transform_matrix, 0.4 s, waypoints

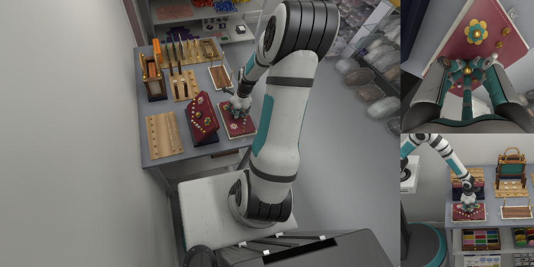R 517 -135 64, 0 0 -100, -21 -98 0, 23, tips 0 -20 147, 19 -6 146, 12 16 146, -11 16 147, -19 -6 146. Base. Head -12 60. Camera 8 172 825, 49 -10 -87, -21 -98 0
matrix: 0.978 -0.207 0.000 0.517 -0.207 -0.978 0.004 -0.135 -0.001 -0.004 -1.000 0.064; gripper: 0.023; thumb: 0.000 -0.020 0.147; index: 0.019 -0.006 0.146; middle: 0.012 0.016 0.146; ring: -0.011 0.016 0.147; little: -0.019 -0.006 0.146
base: 0.000 0.000 0.000
head: -0.207 1.048

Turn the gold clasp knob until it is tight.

matrix: 0.978 -0.207 -0.001 0.517 -0.207 -0.978 0.001 -0.135 -0.002 0.000 -1.000 0.064; gripper: 0.014; thumb: 0.000 -0.014 0.147; index: 0.014 -0.005 0.146; middle: 0.009 0.012 0.146; ring: -0.008 0.012 0.147; little: -0.015 -0.005 0.146
